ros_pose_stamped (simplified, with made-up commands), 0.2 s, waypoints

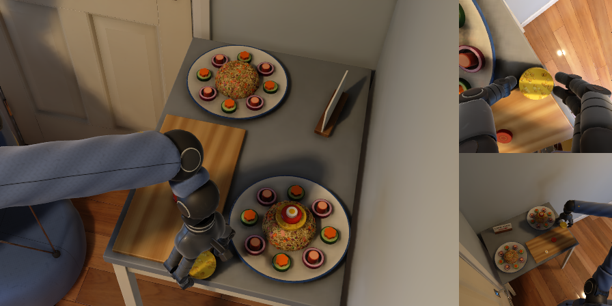R 348 -789 25, 1 0 -100, -100 -8 -1, 72, tips 0 -48 176, 15 47 178, -15 47 178. Base. Camera 54 -1270 1181, 36 48 -80, 81 -58 2
pose: {position: {x: 0.3480, y: -0.7892, z: 0.0253}, orientation: {x: -0.735, y: 0.678, z: -0.002, w: 0.003}}
gripper: {position: 0.0723}
thumb: {thumb_x: 0.0000, thumb_y: -0.0480, thumb_z: 0.1765}
index: {index_x: 0.0152, index_y: 0.0467, index_z: 0.1781}
middle: {middle_x: -0.0152, middle_y: 0.0470, middle_z: 0.1780}
base: {forward: 0.0000, left: 0.0000, turn_left: 0.000}

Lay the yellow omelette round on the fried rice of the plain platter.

gripper: {position: 0.0650}
thumb: {thumb_x: 0.0000, thumb_y: -0.0440, thumb_z: 0.1765}
index: {index_x: 0.0152, index_y: 0.0427, index_z: 0.1781}
middle: {middle_x: -0.0152, middle_y: 0.0435, middle_z: 0.1779}
base: {forward: -0.0001, left: -0.0001, turn_left: -0.001}
